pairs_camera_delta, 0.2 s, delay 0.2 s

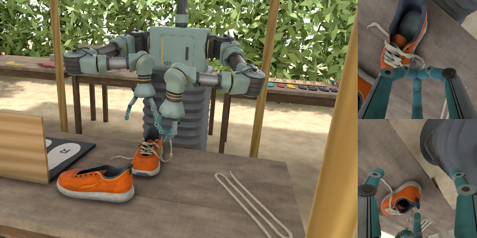R -147 -12 1292, 1 97 25, 98 -6 18, 142, tips 0 -82 146, 71 41 147, -71 41 147. L -42 63 1115, -16 90 41, 60 -24 76, 0, tips 0 7 133, 6 -3 134, -7 -5 133. Base. Camera 535, 5 -95 -32

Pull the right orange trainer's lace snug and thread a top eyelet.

R: position x=+0 y=+0 z=+0 index index_x=+1 index_y=-1 index_z=+0 middle middle_x=+0 middle_y=+0 middle_z=+0 | L: position x=-28 y=+2 z=+5 rotation rx=-3.0 ry=+30.6 rz=+15.3 thumb thumb_x=+0 thumb_y=-4 thumb_z=-3 index index_x=-8 index_y=+3 index_z=-5 middle middle_x=+7 middle_y=+4 middle_z=-5 | base forward=+0 left=+0 turn_left=+0.0
